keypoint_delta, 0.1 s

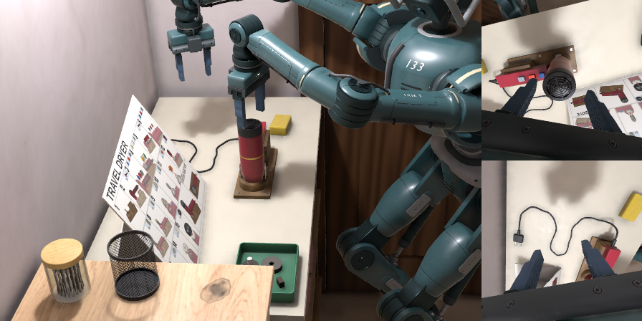R -177 856 1796, 0 100 1, 95 0 32, 60. L -34 863 1572, -1 100 1, -53 0 -85, 74. Base. Camera 1077, -4 53 85, 100 7 0

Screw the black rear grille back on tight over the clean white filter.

R500500500 L523486467502500500498500502
